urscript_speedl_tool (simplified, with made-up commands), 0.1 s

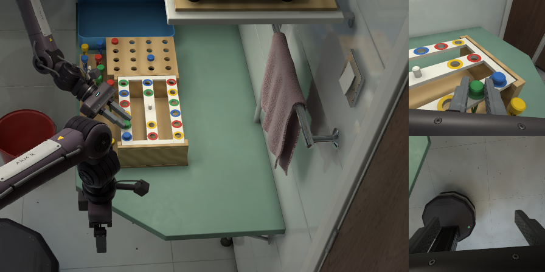R -108 1254 799, 0 100 0, 10 0 -99, 110. L -95 1465 1293, 82 35 -44, -48 0 -88, 21. Base. Camera 2317, 7 76 65, 100 -9 0

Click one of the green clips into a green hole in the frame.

right: speedl(in_tool([0.004, 0.000, 0.002, 0.00, 0.00, 0.00]), a=5)
right: rq_move(0)
left: speedl(in_tool([-0.001, -0.002, 0.003, 0.00, 0.00, 0.00]), a=5)
left: rq_move(175)
set_base([0.000, 0.000, 0.00])
